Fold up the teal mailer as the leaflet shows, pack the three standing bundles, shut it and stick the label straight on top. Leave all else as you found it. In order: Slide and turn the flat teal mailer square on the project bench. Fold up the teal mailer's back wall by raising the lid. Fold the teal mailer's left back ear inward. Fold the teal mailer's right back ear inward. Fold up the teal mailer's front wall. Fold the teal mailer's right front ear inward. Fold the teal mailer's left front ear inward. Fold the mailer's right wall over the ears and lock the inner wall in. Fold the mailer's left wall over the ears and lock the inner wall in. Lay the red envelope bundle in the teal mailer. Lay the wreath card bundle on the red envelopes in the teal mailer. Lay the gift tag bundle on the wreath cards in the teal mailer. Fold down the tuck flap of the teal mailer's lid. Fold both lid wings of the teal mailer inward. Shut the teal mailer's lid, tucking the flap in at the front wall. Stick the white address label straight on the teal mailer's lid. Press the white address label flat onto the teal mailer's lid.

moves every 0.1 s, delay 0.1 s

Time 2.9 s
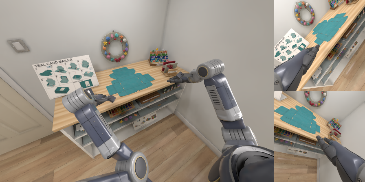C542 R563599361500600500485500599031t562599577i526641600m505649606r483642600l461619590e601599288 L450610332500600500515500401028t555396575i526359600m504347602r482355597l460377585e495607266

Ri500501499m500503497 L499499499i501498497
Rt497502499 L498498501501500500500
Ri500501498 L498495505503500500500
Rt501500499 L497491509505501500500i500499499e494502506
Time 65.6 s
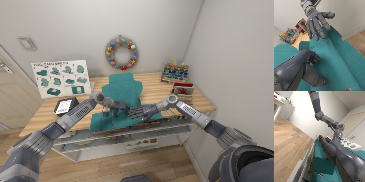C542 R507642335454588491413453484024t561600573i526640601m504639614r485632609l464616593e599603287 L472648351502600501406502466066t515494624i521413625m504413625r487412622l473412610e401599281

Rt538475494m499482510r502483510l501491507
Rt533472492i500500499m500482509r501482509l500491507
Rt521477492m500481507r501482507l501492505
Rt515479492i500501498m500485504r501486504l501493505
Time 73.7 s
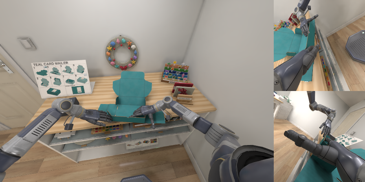C542 R506654343454588489413453487084t623519541i524639601m505595627r487591622l468592608e591607293 L434642326486599495407485467028t556396574i527357597m504349605r482358601l460377585e383595255

L525494505499507505500r499495494e507489527
Ri497499501m499501499 L521495496499506505500m501495494r499496495e504489519
Ri490498503m498504499 L517496490499506503500m501494494
Ri486496503m497505499 L510497491500504502500r501496496
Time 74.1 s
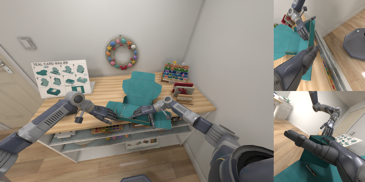C542 R506654343454588489413452487083t623519541i531640600m505593625r487591622l468592608e591607292 L443640329478597494406477476028t556396574i527357597m505349604r481357599l460377585e385591266

Ri495499501m497504500 Lr502496496
Rt500501502i503501499m499500501 Lm499501501r502496496
Rt499502503i511503498m501498501 Lr501496496
Rt499503503i514504496m502497500
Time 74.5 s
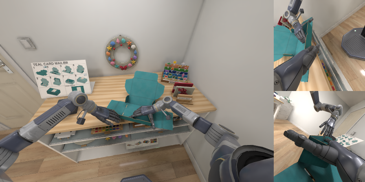C542 R505655343454588488413453486085t623518541i519638603m502598625r487591622l468592608e591606293 L445639327476597495405475480030t556396574i527357597m505346601r483355597l460377585e385590267

Rt499504504i514504495m503495500r501500500
Rt500507500i514503495m503493500 Lr498497496
Rt500505497i514504494m503491500 Lr497498497
R499501497
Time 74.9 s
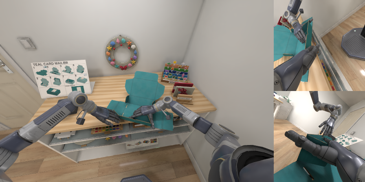C542 R505654343454588488413453487083t623520542i528641601m505596625r488591622l468592608e591606293 L445639327476597495405475480029t556396574i527357597m504347602r485355597l460377585e385590267

Rt500494500i492502498m497500501r499500500 L501499500r495497495
Rt500494502i486498502m494501501
Ri486494506m493502501 L497497500500499499500r495496495
Rt500499501i492494505m494502501 L487489498501499496500r498498497
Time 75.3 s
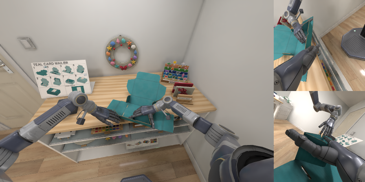C542 R505654343454588488413452486085t623519541i523642599m502595625r487591622l468592608e591607293 L445639327476597495405476480029t556396574i527357597m504347602r482354595l460377585e385590267

Ri502498503m499500501 L476484500502499493500r498498497
Ri506500500m504498501 L469486511503498488500r501501502
Rm508495500 L469492523503497486500r502502503
Ri504501499m508492499 L477501534504495487500r502503505e506507506
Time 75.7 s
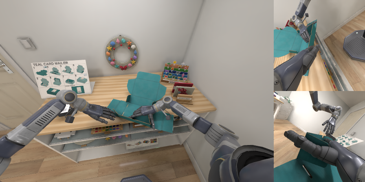C542 R505654343454588489413453486085t623518542i522639602m500597626r487591622l468592608e591607293 L436634329487599497403487478029t556396574i527357597m504347602r480352593l460377585e383591261

Ri502504496m508491498 L487510541505495489500e510506514
Rm505491498 L498516543505495493500r501501501
Ri501501498m500491499 L506520542504495496500r501500499
Rm494493500 L510522540504495497500
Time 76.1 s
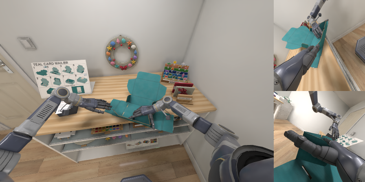C542 R505654343454588489413453486084t623518542i526641600m510593624r487591622l468592608e591607293 L431638349505600504405506470029t556396574i527357597m504347602r482356599l460377585e389595269

Ri500499501m492495502 L510525536504496497500r500498497
Rm492496503 L511529529
Rm492497503 L512530522502499500500e521503521
Rm493499503 L509526513r499498497
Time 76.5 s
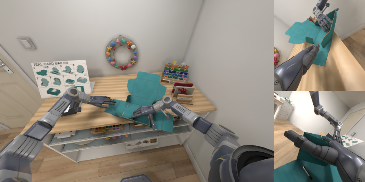C542 R505654342454588488413452485083t623519542i526640601m503593625r487591622l468592608e591607293 L435649363509599508407511466029t556396574i527357597m504347602r483357600l460377585e397597277

Rm496499501 L504521506
Rm502499500 L502517502
R500499499m507498498r501500500 L501512500
R501491499m509500497 L500508498i500500501r500498497
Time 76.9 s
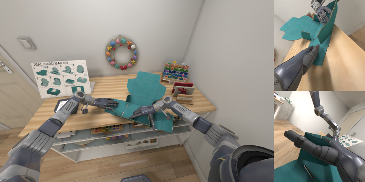C542 R505654343454588488413452485085t623519542i526640601m499596627r487591622l468592608e591607293 L437658367509599509407511465030t556396574i527357597m504346600r482357600l460377585e402599281

R502482499m508500497e507490503 L500506498m500501502
R502476499m502500499e509488503 Lr500499498
R503472499m498500501e509488502 Lm500503504r500498497
R503465499m496500501e510486503 Li500503503m500504505
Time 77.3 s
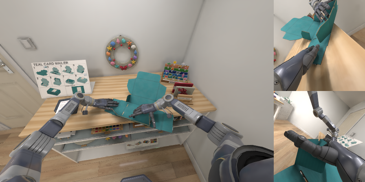C542 R506648342455588488413453485084t623519542i526640602m508595624r488591622l468592608e594603293 L437659367511599510407514466032t556396574i527355595m504344598r483356599l460377585e403600281

R503459499m497500501e511483503 Lm500505506
R504457499e510482504 Li500502502r499499497
R503462498e508483504 Lr499499496
R502478499 Li500502502m500505506r499498496
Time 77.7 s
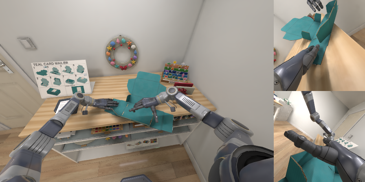C542 R507631342455588489413453485084t623519542i526640602m504595625r488591622l468592608e598596294 L437659367511599510407514465031t556396574i527356596m504344599r483356598l460377585e403600281

Lr499497494
Li500503503m500506507r501500500
Lr501502503
hold
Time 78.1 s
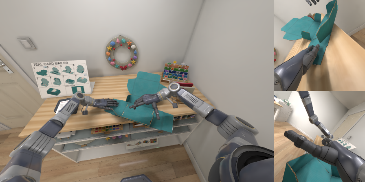C542 R508625342455588488413453485084t623519542i526640602m504595625r488591622l468592608e600594295 L437659367511599510407514465031t556396574i527356595m504344599r482353593l460377585e403600281

Li499503504m500507508r500501502
hold
R501500499 Lm500508508
Li500504504m500508509
Lm500509509
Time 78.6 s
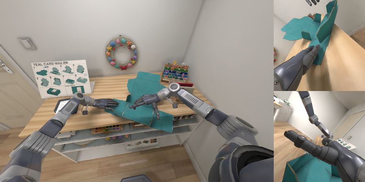C542 R508625342454588488413453485084t623519542i526640602m504595625r488591622l468592608e600594295 L437659367511599510407514466031t556396574i526356596m504345600r483355597l460377585e403600281

hold
Lm501509509
R499498501500502498500 L496505493498498504500i500503504
R499495502500505495500 L491505486498495504500m501509510
R499493502500507493500 L486505479498493504500i500503504m501509510
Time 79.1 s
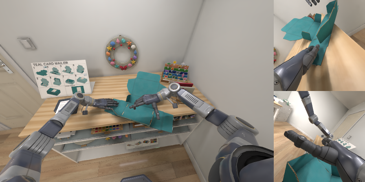C542 R508625342455589489412454487084t623519542i526640602m504595625r488591622l468592608e600593294 L437659366511599511408514464030t556396574i526357597m504346600r483355597l460377585e402601279

R498492502501507492500 L483505474498492503500
R498492503501507492500 L483505472498492503500i501503503m501511511e483507470
R498493503500507493500 L484505471498491503500m501511511
R498493503500507493500 L484505470497490503500m501511512
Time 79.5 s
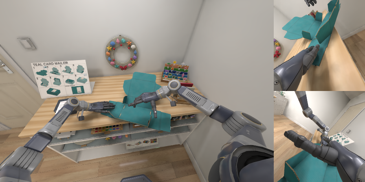C542 R508622344465593494407465496084t623519542i526640602m504595625r488591622l468592608e602587296 L431659358509599512412514454031t556396574i526356597m504345600r483355597l460377585e394605267

R498493503501507493500 L484505469497490503500
R498493503501507492500 L485505468497490503500m501512512
R499493503500507492500e501476507 L486505468498490503500i502503504e494507465
R499493503500507493500e500475507 L487506469497490503500m501513513e496505466
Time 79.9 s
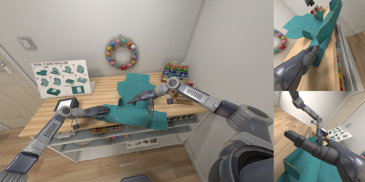C542 R507620346475597497403475506084t623519542i526640602m504595625r488591622l468592608e603579298 L425659346507599513421514440031t556396574i526356597m504345600r483355597l460377585e391610250

R498493503501507493500 L488506470497491502500e500505468
R498493503501507493500 L489505471497491502500m501513513
R498493503500507493500 L490505473496491503500i502504504
R498493503500507492500 L492505476496493503500i501504504
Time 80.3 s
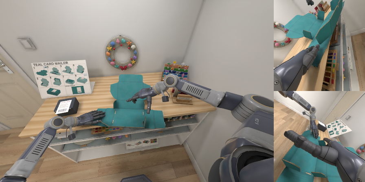C542 R507617348486599500402486517084t623519542i526640602m504595625r488591622l468592608e603568301 L421659334506599514431515430030t556396574i527357597m505346601r483355597l460377585e391614234

R499494503500507492500 L493505479497494502500i501504503m500513513
R499496502501505495500 L496506484497495502500i501503502m500514513
R499498501 L497505491496498503500
R500499500 Li501503503m499514513
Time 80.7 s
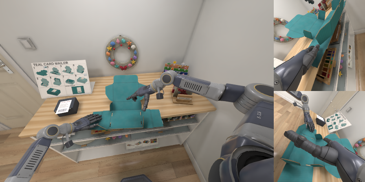C542 R507615349496600501404496526084t623519542i526640602m504595625r488591622l468592608e601559304 L419659327505599515438515423029t556396574i527358597m505346601r483355597l460377585e395617224

Li501504504
hold
Rt499497507i499497503
Rt487483534i498489510m500502500r500502500
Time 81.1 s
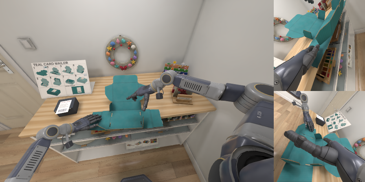C542 R507614349496600501404496526084t623518542i526640602m504595625r488591622l468592608e600559304 L418659327504599515438514423029t556396574i527358598m505346601r483355597l460377585e394616224

Rt464474558i497478517m500506500r500506501l501503499 Lm499514514
Rt435474564i497477516m500510500r500509500l503508497
Rt411485549i497478513m500509500r500512500l504510496
Ri498485507l503509496 Li500503504
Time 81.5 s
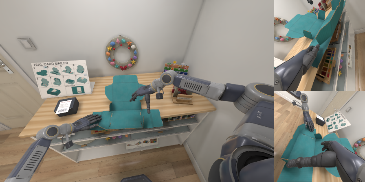C542 R507614349496600501404496526096t575489608i523617619m504603626r488599622l470596606e600559304 L418659327504599515438514423029t556396574i527358598m505346602r483355597l460377585e394616224

Rr500506500l502507497
Rl501504498 Lm499514513
Rt491501500 Li501501502
hold
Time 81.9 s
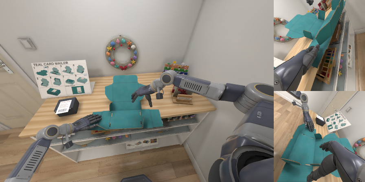C542 R507614349496600501404496526096t520487623i521606624m504606625r487607622l472604603e600559304 L418659327505599515438514423029t556396574i527358598m504347602r483355597l460377585e394616224

R496503499t495511501i500491501m500495500r500494500l500495503 Li501501501
R488512499500498500500t498516501i500485501m500489500r500488500l500490505 Li501502502
R480521499500495500500t500515501i500486501m500488500
R476524499500494500500t500506500i500495500m500488500r500489499l500491504e480514516 Li501501501
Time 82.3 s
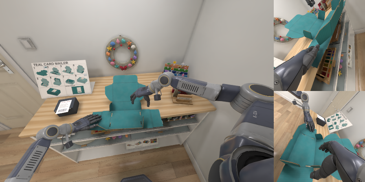C542 R504618349496600501403496524081t515500624i521593626m504598625r487598622l472597606e599560305 L418659327504599515438514423029t556396574i527357598m504346602r483355597l460377585e394616224

R476523499500495500500t500504500i500496500m500495500r500496500l500496502e481514514 L498506497
R476523499500495500500m500495500r500496500l500497501e482514512
R478523499500495501500t500506500i500499500m500500499r500496500e481516511 Li501501501m499515514
R482524499500496501500t500501500i500499500m500499500r500499500e483515509
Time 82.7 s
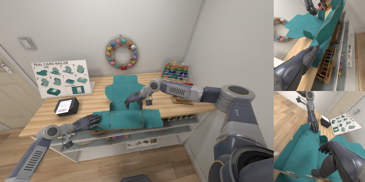C542 R494629349496600500401496516068t515506624i521588626m504590625r488591622l473589609e591567311 L418659327504599515438514423030t556396574i527357598m504346602r483355597l460377585e394617224

R486523498500497500500m500498500r500498500e487515506
R491521499e491514503 Li501500500
R495520500501499500500e494513501
R498520500e496511500
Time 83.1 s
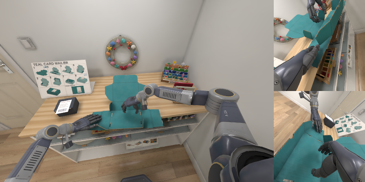C542 R488639349496600500401496512066t515507624i521588626m504588625r488589622l473588610e585573314 L418659326505599515438514423030t556396574i527357597m504346601r483355597l460377585e395616224

R500519499
R500516499
R500513499
R500510499 L498503497m500516514
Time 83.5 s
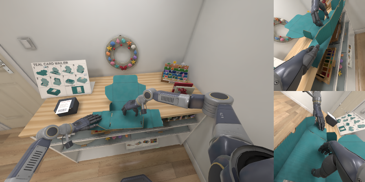C542 R488647349496600500401496512066t515507624i521588626m504587625r488588622l473588610e583579314 L418659327504599515438514423030t556396574i527356597m504346601r483355597l460377585e394616224

R500507501 L499502497496499502500i500501501
R500505503500498500500 L499503497496498502500
R500505506500497500500 L500504498496497502500i499500500m500515513
R500505510500497501500t497501500 L500504498497496502500
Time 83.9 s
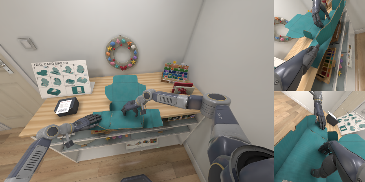C542 R488648350496600500401496510068t519505624i521588626m504587625r488588622l473588610e582579315 L419658327504599514439514422029t556396574i527357598m504348603r483355597l460377585e394616225

R500505511500496501500t494502500 L501504498497495502500m500515514
R500505512501495501500t493503500 L501504498497495502500
R500504512501495501500t492503500 L501505498497496502500
R500504510500496501500t491504500 L501505499496496501500m498512511
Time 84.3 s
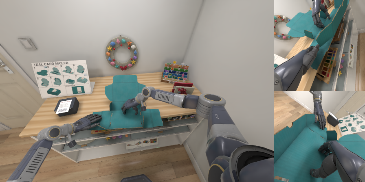C542 R487648355497600500400497505068t520504624i521588626m504587625r488588622l473588609e579581316 L420658327503599515444514419028t556396574i527357597m506349604r483355597l460377585e396617224

R500505508500496502500t491504500 L500505499496496501500m497512511
R500508505t491504500 Lm496511510
R501510502 L499505499
Rt492505500 Lt502500500m495510510
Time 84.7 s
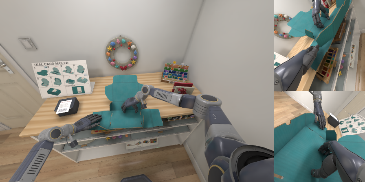C542 R487648357496600500400496501068t516505624i521588626m504587625r488588622l473588609e576583317 L420658327503599515446514417028t555396574i527357597m506349604r483355597l460377585e397618223

Rt493504500 Lm495510509
Lt501500500m495510509
Lm495509509
Rt496503501 L498501500
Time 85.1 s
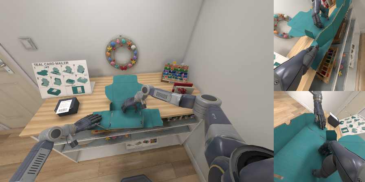C542 R487648357497600500400497501066t512507624i521588626m504587625r488588622l473589609e576583317 L420658327503599515446514417028t555396574i527357597m506348604r483355597l460377585e397618223

Rt497503501 L495491501m495509508e489491506
Rt498502501r499501500 L489482501m495509508e485486506
Rt499502500 L477476496m497507506
R503511501t502501500r499501500 L471475490498502501500m501494495
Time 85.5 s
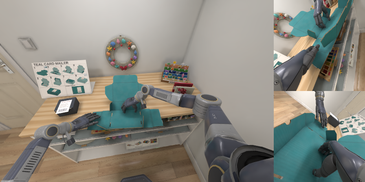C542 R487648357497600500400497501065t511507625i521588626m504587625r488587622l473589609e576583317 L417653327502599513446512416024t556396574i527357597m501357612r483355597l460377585e394616224

R503511500500500502500t503505500i500497500m500498500 L478481481498509501500m503491492
Rt503510500i500494500m500497500 L488487474497514501500
Rt503509500i500495500 L496491471496516502500t499500500m502495494
Rt503506500i500499500m500499500 L501494472496517502500
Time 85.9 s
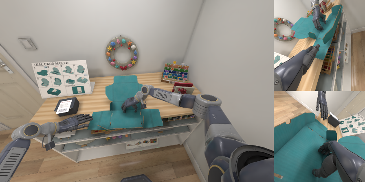C542 R487648358498600501400498501062t512508624i521584626m504585625r488588621l473589609e576583317 L408645317502600509434508425028t556396574i527357597m503349605r482355597l460377585e389609220

Rt503504500i500502500m500501500 L503495472496518501500
Rt503502500 L503496472496518501500e493488493
Rt503501501i500502500 L503496473496517501500
Rm500501500 L507499475496516501500
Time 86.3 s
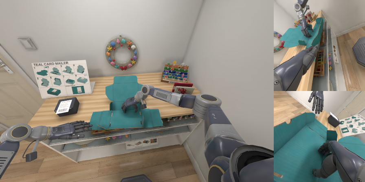C542 R487648358497600501400497500062t513508624i521584626m504586625r488588621l473589609e576583317 L409643304501600504416503445029t555396574i527357597m504347602r482355597l460377585e387605216

Rt502501501 L517507483497513501500
Ri500501500 L526514493498510501500
L529517504
Rt503501500i500501500 L525513513
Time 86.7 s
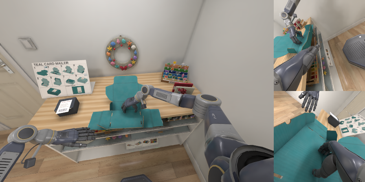C542 R487648358497600501400497500064t512507624i521586626m504586625r488587621l473589609e576583317 L417647298500600500408500461029t555396574i527357597m504347602r482355597l460377585e387605216

L515503519500500500500e495500521
L505494522500500501500
Rt502500501m500501500 L498489523499501502500
L495488523499502503500
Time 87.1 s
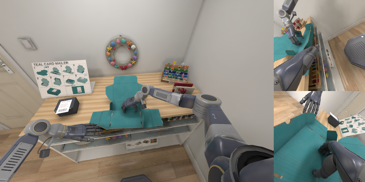C542 R487648358497600501400497500064t513507624i521586626m504586625r488587621l473589609e576583317 L422648307499600499408499462029t555396574i527357597m504347602r483355597l460377585e385605224

L498488523499503504500
L504489522499505504500
L510490521499507504500
L515490519499508504500
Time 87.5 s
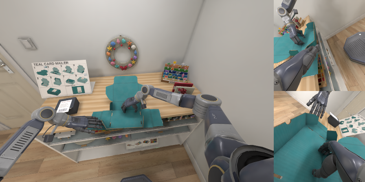C542 R487648358497600501400497501065t513507624i521586626m504587625r488587621l473589609e576583317 L423642317492600497405492470028t555396574i527357597m505348603r483355598l460377585e381599242

L520490515499509505500m499499499e498485532
L523491512499509505500
L524494513499507504500m500498498
L524497513500506504500
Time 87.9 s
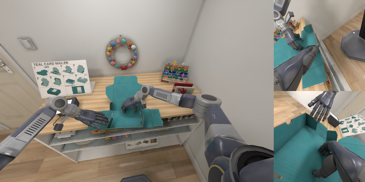C542 R487648357497600501400497501065t513507624i521586626m504587625r488587621l473589609e576583317 L430639323486599497403485481028t555396574i526358599m504347603r483355597l460377585e381594252

L523499508500506505500i501498497
L522500501500506505500i501498497
L518502493499506505500
L511503490499505504500e500496505
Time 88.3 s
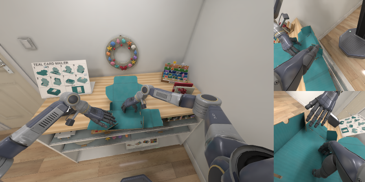C542 R487648357497600501400497500065t513507624i521586626m504587625r488587621l473589609e576583316 L439638325479598498403479490029t555396574i526357597m504347602r483355597l460377585e384592262

Re501506498 L506502493500503502500i501499499
Li501499499
hold
Li501500501
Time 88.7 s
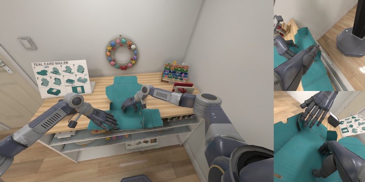C542 R487648357497600501400497500065t513507624i521586626m504587625r488587621l473589609e576582317 L441639323476597499403476494030t555396574i526356595m504347602r483355597l460377585e384591264

hold
hold
L501500501i501501501
Li501502502
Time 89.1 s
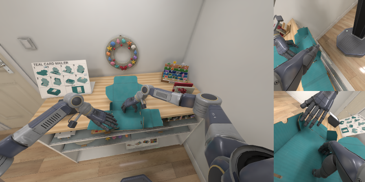C542 R487648357497600501400497500065t513507624i521586626m504587625r488587621l473589609e576582317 L441639323476597498403476494030t555396574i527356596m504347602r483355597l460377585e384591264

hold
Li501500500
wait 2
L493495504500498496500i500499499
L483489508501496491500i500499498
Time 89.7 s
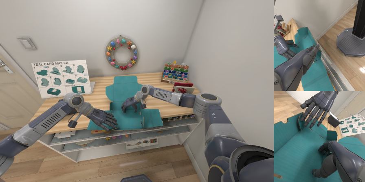C542 R487648357497600501400497500065t513507624i521586626m504587625r488587621l473589609e576582317 L441639323477597498403477493029t555396574i527356597m504347602r483355597l460377585e384591264

L479487505502494487500i500499498
L483487498502493486500i500501500
L495492495502494485500i500501501
L508499495502497484500
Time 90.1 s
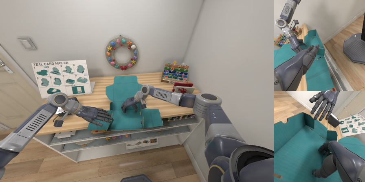C542 R487648357497600501400497501065t513507624i521586626m504587625r488587621l473589609e576582317 L434633324496600500401497484030t555396574i527356596m504347602r483355597l460377585e382594255

L519505497502500484500e509521489
L527510499502503484500e512521494
L531512499502504483500
L532512499502503483500
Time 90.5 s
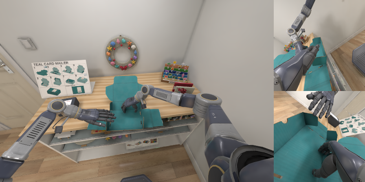C542 R487648357497600501400497500065t513507624i521586626m504587625r488587621l473589609e576582317 L444636323522598503404522485029t555396574i527357597m504347602r483355597l460377585e386604249

L532513500502503484500
L531513500502504484500
L522509499502503489500
L509503499501501496500
